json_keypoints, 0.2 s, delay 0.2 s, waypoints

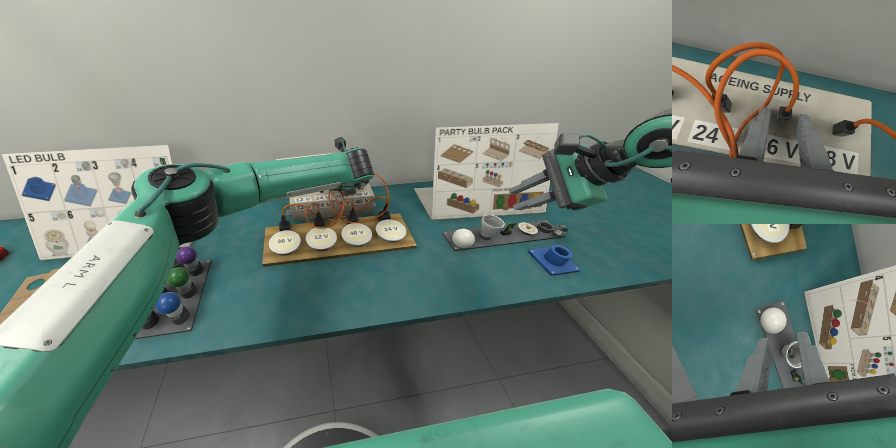R 494 -471 227, 50 23 -84, 87 -13 48, 28. L 785 -133 96, 69 5 -72, 6 -100 -1, 28. Base. Camera 137 -16 539, 73 -11 -68, -15 -99 0
{"right": {"points": [433.8, -499.2, 326.8, 472.8, -468.1, 215.0, 514.5, -474.3, 238.2]}, "left": {"points": [702.3, -138.8, 182.6, 786.6, -157.4, 95.8, 783.9, -109.2, 96.3]}, "base": [0.0, 0.0, 0.000]}

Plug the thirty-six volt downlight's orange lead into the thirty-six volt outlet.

{"right": {"points": [433.5, -498.3, 327.2, 472.9, -468.4, 215.3, 514.5, -474.3, 238.7]}, "left": {"points": [693.8, -137.3, 200.9, 778.2, -156.1, 114.2, 775.6, -107.9, 114.6]}, "base": [0.0, 0.4, 0.000]}
